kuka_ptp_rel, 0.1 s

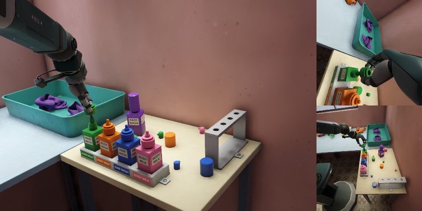R joints -35 8 106 27 -28, 507 307 966, 24 -18 -95, 55 84 -3, 30, tips 15 24 124, 24 70 125, 6 69 125. Torso joints 469. Base. Camera 7 -395 1269, 71 61 -35, 63 -78 -7

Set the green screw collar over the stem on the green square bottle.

GRIP(15.5)
